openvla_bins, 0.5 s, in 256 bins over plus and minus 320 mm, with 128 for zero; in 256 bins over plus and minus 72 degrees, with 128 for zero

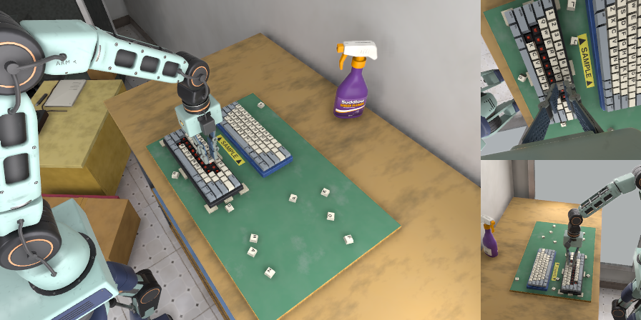R -88 -16 944, 8 63 78, 83 -47 29, 15. Base. Camera 1754, -8 -63 -77

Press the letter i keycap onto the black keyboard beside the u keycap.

128 130 131 128 128 128 28 128 128 128
